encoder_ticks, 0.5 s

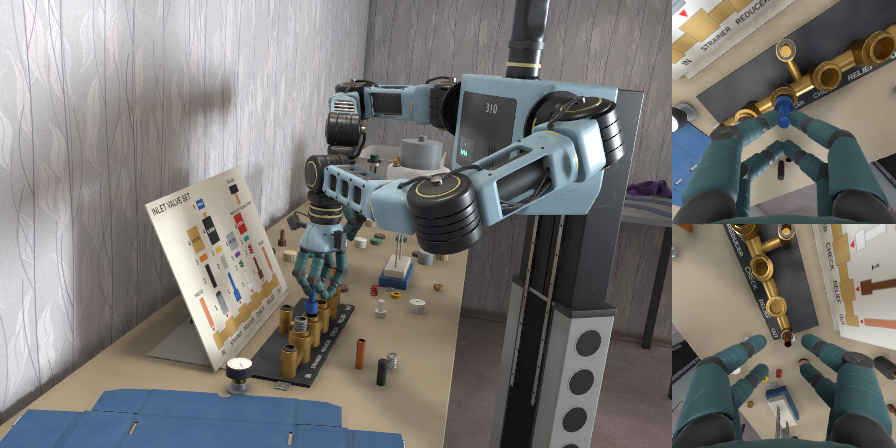R joints 85 63 -97 136 -100 84 -57, 332 -186 981, 0 0 -100, 66 -75 0, 35, tips 19 -26 131, 19 26 131, -19 26 131, -19 -26 131. L joints 65 16 -83 96 -114 91 -71, 408 -11 922, 0 -1 -100, -86 -51 0, 6, tips 18 11 130, 19 -11 130, -19 -6 128, -19 5 128. Torso joints 768. Base. Camera 721 1080 1348, -28 -93 -25, -96 27 7
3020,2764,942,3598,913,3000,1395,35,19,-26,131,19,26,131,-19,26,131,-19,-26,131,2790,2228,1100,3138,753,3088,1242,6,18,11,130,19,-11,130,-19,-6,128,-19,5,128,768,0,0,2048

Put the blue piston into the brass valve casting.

3020,2764,942,3598,913,3000,1395,36,19,-26,131,19,26,131,-19,25,132,-19,-26,131,2782,2227,1090,3127,742,3074,1237,0,18,-2,124,20,11,119,-19,9,120,-19,-10,120,768,0,0,2048
